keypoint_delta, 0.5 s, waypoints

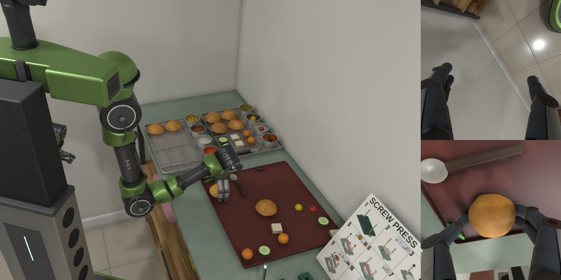R 69 1131 1195, 0 100 0, 21 0 -98, 77, tips 0 -46 145, 12 48 146, -12 48 146. L -658 1268 1460, 3 93 37, -35 36 -87, 126, tips 0 75 145, 12 -74 147, -12 -74 147. Base. Camera 2002, 2 59 80, 100 -3 0

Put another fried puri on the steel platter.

R469440539495500485505501518t500502500i500497501m500498501 L500501499501499502500498502
